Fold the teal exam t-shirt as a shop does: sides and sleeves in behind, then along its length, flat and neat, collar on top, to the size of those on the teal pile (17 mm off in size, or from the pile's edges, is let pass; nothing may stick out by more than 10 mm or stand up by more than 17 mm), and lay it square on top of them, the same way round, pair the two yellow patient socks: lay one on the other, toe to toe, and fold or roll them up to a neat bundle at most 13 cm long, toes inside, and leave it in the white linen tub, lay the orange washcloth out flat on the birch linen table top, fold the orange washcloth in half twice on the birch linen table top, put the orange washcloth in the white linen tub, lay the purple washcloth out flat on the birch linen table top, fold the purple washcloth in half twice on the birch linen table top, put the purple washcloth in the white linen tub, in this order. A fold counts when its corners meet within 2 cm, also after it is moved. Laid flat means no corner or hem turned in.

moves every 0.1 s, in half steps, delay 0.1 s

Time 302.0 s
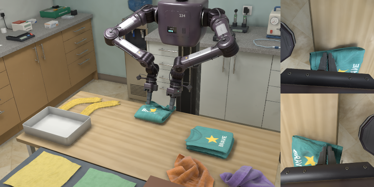C528 R499741661485591462534541585003e447647717 L533741642478591466449459424003e608641633

R501496503473490508500 L499494502477510518500e520488498
R503494503470490509500 L500494504477510518500
R503494503470490509500 L503494503477510518500e502480496
R503494503473490508500 L503494503477510518500e487478494
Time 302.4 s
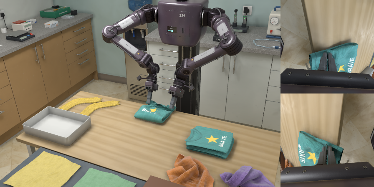C528 R500740662483581443524559577003e444644721 L533740642464581454450441436003e612639633

R501494503474490508500e525462448 L501494503479510517500e463476495
R504496502478492506500e516504479 L498496504483508514500e466494498
R503498503481496503500e498552525 L498496504485504513500e507530505
R498496505483498504500e493568541 L500496504488502512500e533558514
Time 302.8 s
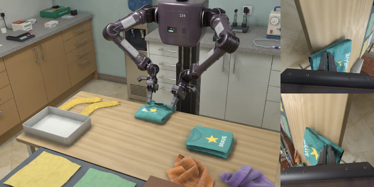C528 R500739662483569430516572567003e447638713 L533739643452569446454428448003e607636632

R496494505481498505500e504562530 L504494502486502511500e534562517
R499498502479496504500e515562520 L503496499483504514500e519566521
R500500500476496505500e521562516 L503500499481504518500e507566525
R499500502476496505500e525558513 L502500501481504518500e500560526
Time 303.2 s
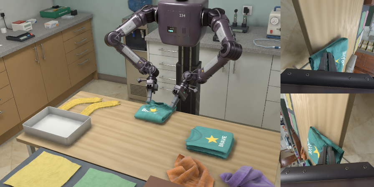C528 R500739663483558421512581557003e447652720 L534739643445559441460419457003e613649636

R500500504476498505500e523554517 L499500502481504518500e501554527
R500500504478498506500e517550525 L501500503484504517500e508550527
R500500504479498504500e512542532 L503500503485502513500e513544525
R501502503481498503500e510532528 L501500503486502511500e512536523
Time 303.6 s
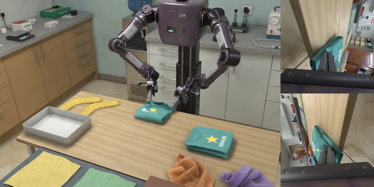C528 R500739663483544412508590543003e452664724 L534739643436544437469410469003e614661642

R501502503486498503500e507524523 L502500501489502510500
R499500502492498503500 L502500501
R499500502
L499500502499500502500
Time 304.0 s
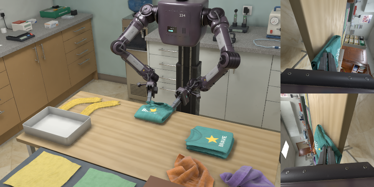C528 R500740663484535408505594535003e454669729 L534739643433536435474407475003e615666645

hold
hold
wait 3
R500500500
hold
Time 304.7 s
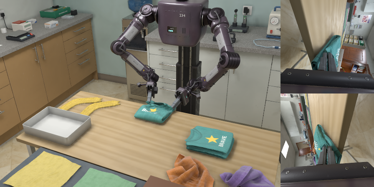C528 R500740663484536408505593535003e454670729 L534740643433536435475407475003e615667646

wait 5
R501498503500500500515 L499500502500500500515
hold
hold
hold
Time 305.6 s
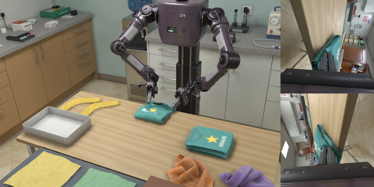C528 R500740663484536408505593535006e454669729 L534740643433536435474407475003e615667646

hold
L501498503
hold
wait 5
R501500503 L503498503e507502503
